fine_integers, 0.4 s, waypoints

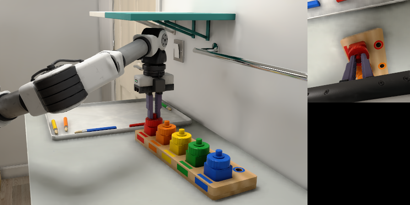R 728 -75 93, 0 0 -100, 100 5 0, 13. Base. Camera 355 -1025 402, 35 90 -26, 93 -36 1
72795,-7541,9315,21593,22768,29,1346,0,0,0

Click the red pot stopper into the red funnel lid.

72853,-7471,9625,21664,22864,-33,809,8,6,3
